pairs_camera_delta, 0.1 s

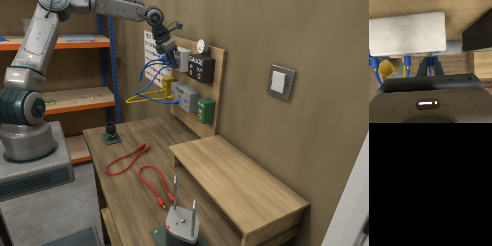R -47 -262 1115, 34 74 59, 48 40 -78, 15. Camera 582, 5 -90 -43

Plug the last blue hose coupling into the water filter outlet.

position x=+2 y=+1 z=+1 rotation rx=+0.1 ry=+0.2 rz=-0.3 grip=+12
